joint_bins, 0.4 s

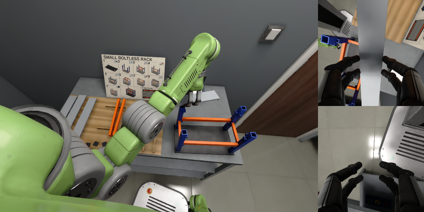R joints -20 -9 -11 53 151 45 95, 158 -220 516, -1 -21 -98, -31 93 -19, 40, tips 18 -28 147, 18 28 147, -18 28 147, -18 -28 147. L joints -21 13 89 12 108 161 -17, 524 34 1115, -6 4 -100, 83 56 -3, 50, tips 18 33 146, 18 -34 146, -18 -33 146, -18 33 146. Torso joints 789. Base. Head 20 55. Camera 100 24 1625, 54 20 -82, 34 -94 0

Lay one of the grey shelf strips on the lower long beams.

128 128 128 128 128 128 128 80 128 128 128 128 128 128 128 128 128 128 128 128 91 150 105 134 134 123 135 72 128 128 128 128 128 128 128 128 128 128 128 128 128 128 128 128 128 128
